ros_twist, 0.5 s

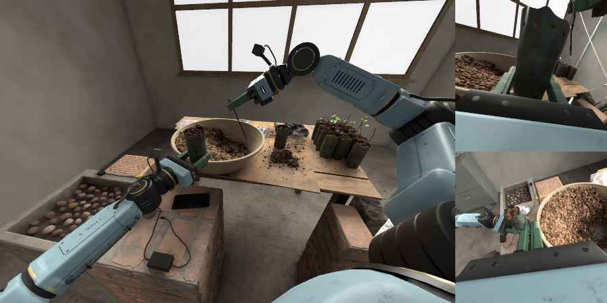R 472 -333 359, 61 55 -57, 67 -74 0, 2. L 508 -226 206, 33 -94 10, -94 -33 0, 59. Camera 94 -51 498, 69 -48 -54, -57 -82 0

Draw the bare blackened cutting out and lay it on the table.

right_twist: {linear: {x: -0.034, y: -0.160, z: -0.141}, angular: {x: -0.42, y: 0.47, z: -0.01}}
right_gripper: {position: 0.003}
left_twist: {linear: {x: 0.000, y: 0.000, z: 0.001}, angular: {x: 0.00, y: 0.00, z: 0.00}}
left_gripper: {position: 0.053}
